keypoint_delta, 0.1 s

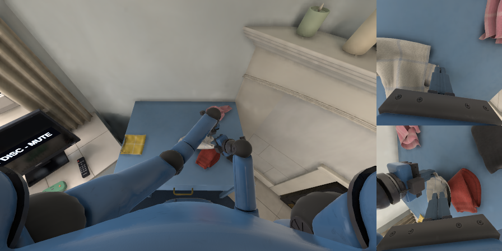R 143 687 342, -31 80 51, 49 59 -64, 5. L 130 769 448, 2 100 9, 94 -5 34, 2. Base. Head 0 56. Camera 987, 0 83 56, 100 0 0

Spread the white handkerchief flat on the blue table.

R501487499507500503501495508 L486472499499499510509500510 B500500500
